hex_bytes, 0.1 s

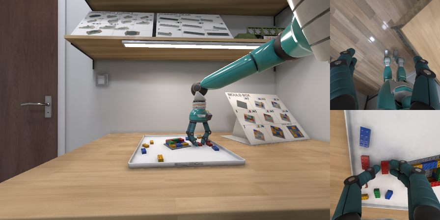R 151 140 492, -1 100 0, -96 -1 -27, 21, tips 0 -19 146, 12 19 147, -12 18 147. L -377 -58 59, 0 100 0, 70 0 72, 126, tips 0 75 145, 12 -74 147, -12 -74 147. Base. Head -46 0. Camera 161, 0 0 100, 100 0 0

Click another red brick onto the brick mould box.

7FD80C7EB800800800E1E80084A7FB8007B27FF8007B9800800800800800800800000800800800800800800800800800800800800800800
